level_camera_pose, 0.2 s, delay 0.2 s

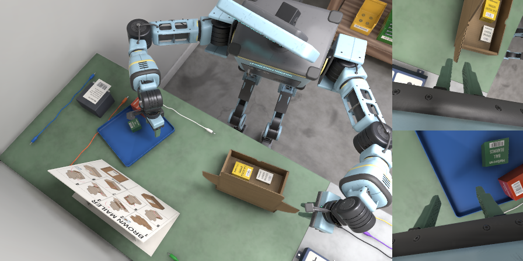R -235 1137 525, -15 99 -8, -53 -1 85, 66. L 305 1006 158, -35 92 20, 38 -6 92, 20. Base. Camera 1232, -4 91 41, 100 5 0
R441784381485599492447499585066 L576751289465592520538494592020 B500500500

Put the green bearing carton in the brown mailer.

R417785392484599494458499591066
